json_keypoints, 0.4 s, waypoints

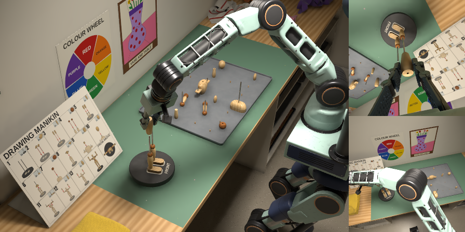R 512 365 268, 37 -17 -91, 42 91 0, 28. Base. Camera -173 1364 1339, 38 -65 -65, -86 -51 0
{"arm": {"points": [468.4, 385.7, 377.4, 502.3, 343.7, 267.6, 522.6, 387.1, 267.7]}, "base": [0.0, 0.0, 0.000]}

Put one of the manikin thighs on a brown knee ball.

{"arm": {"points": [468.1, 384.5, 366.8, 507.8, 355.0, 257.0, 516.3, 373.2, 257.0]}, "base": [-0.1, -0.3, 0.000]}
